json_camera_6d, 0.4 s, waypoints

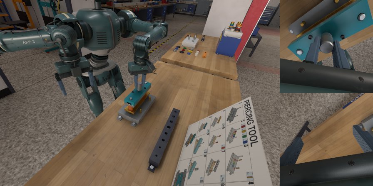R -260 -23 574, -6 79 61, 78 -35 51, 104. L -3 -45 697, -6 79 61, -95 14 -28, 26. Base. Camera 549, 6 -79 -61
{"right": {"position": [-0.260, -0.023, 0.574], "rotation": [-0.618, -0.511, 0.597, 0.784, -0.346, 0.515], "gripper": 0.104}, "left": {"position": [-0.003, -0.045, 0.697], "rotation": [0.301, 0.598, -0.743, -0.952, 0.137, -0.275], "gripper": 0.026}, "base": [0.000, 0.000, 0.000]}

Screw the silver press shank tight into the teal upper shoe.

{"right": {"position": [-0.260, -0.023, 0.574], "rotation": [-0.618, -0.511, 0.597, 0.784, -0.347, 0.515], "gripper": 0.104}, "left": {"position": [-0.003, -0.042, 0.699], "rotation": [-0.563, 0.471, -0.679, -0.824, -0.384, 0.417], "gripper": 0.016}, "base": [0.000, 0.000, 0.000]}
